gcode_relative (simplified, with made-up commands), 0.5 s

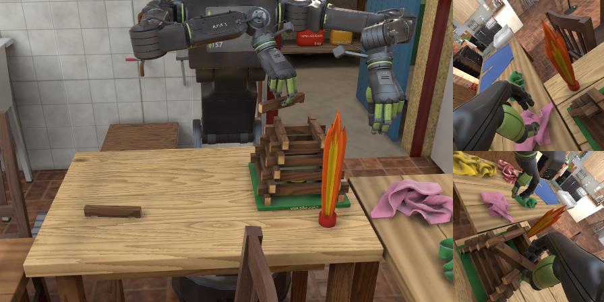R 397 122 245, 0 0 -100, 86 51 0, 13, tips 15 33 124, 23 62 125, 6 61 125, -10 43 55, -22 42 50. L 535 338 222, -1 0 -100, -100 -2 1, 30, tips 15 -24 124, 24 -69 125, 6 -70 125, -10 -40 66, -22 -40 59. Base. Camera 1632 -93 733, -89 4 -46, 5 100 -1

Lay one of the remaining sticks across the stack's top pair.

T1 G91 G1 X8.1 Y32.4 Z-7.7 A0.1 B0.1 C-20.9 S0.5
T2 G91 G1 X0.0 Y0.0 Z0.0 A0.0 B0.0 C0.0 S30.1
